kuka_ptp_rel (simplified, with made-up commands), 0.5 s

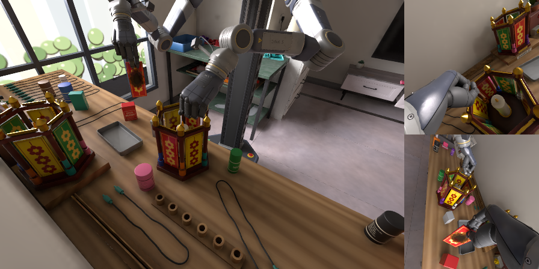R joints 42 46 -34 90 55 -97 -34, 529 -245 1053, 0 0 -100, 70 71 0, 0, tips 15 39 123, 23 50 125, 6 51 125, -10 43 56, -22 42 51. L joints 24 64 -73 71 43 -57 36, 653 65 996, 6 -13 -99, -98 19 -8, 0, tips 35 -65 102, 19 -44 63, 6 -40 65, -10 -38 59, -22 -38 55. Torso joints 666. Base. Camera 1035 294 1307, -69 -34 -64, -47 88 4

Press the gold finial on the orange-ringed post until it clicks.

R: PTP_REL {A1 -0.25, A2 0.25, A3 -0.03, A4 -0.62, A5 -0.02, A6 0.23, A7 -0.09}
L: PTP_REL {A1 -7.49, A2 -1.28, A3 0.23, A4 -14.16, A5 0.67, A6 8.67, A7 -3.24}
L: SET_ring({ring_x -0.3, ring_y 0.3, ring_z -1.2})
